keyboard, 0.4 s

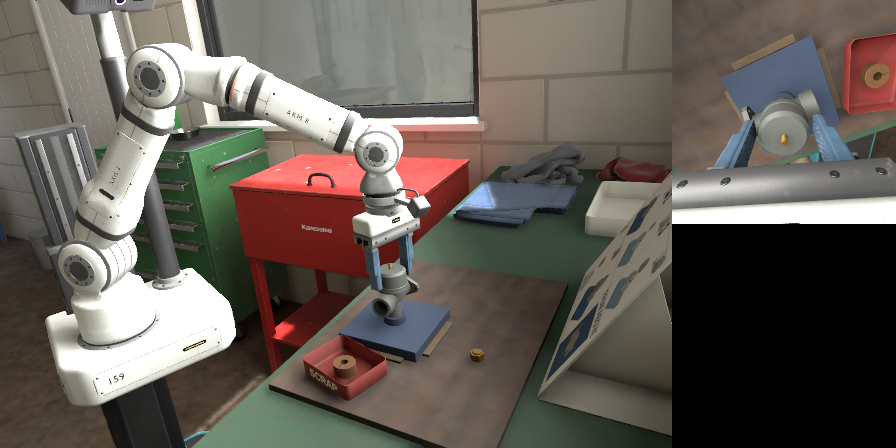R 48 403 796, 0 100 -1, -79 0 -62, 62. Base. Camera 1348, -4 35 94, 99 12 0

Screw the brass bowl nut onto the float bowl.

> r3 z4
